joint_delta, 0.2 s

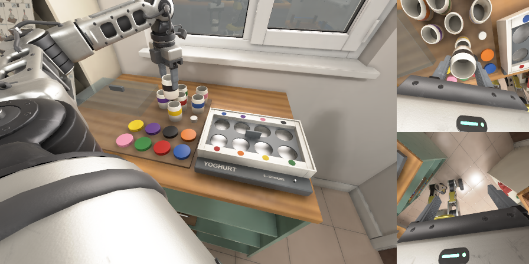R joints 149 70 -120 122 -60 102 -129, 310 -290 285, 0 0 -100, 0 -100 0, 110. L joints 89 84 -77 93 -89 102 6, 380 493 179, 0 0 -100, -5 -100 0, 55. Torso joints 391. Base. Head 46 45. Camera 97 58 446, 49 50 -71, 72 -70 0

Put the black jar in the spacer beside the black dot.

R500500501500500501500500 L568441422519518487580488 B500500500
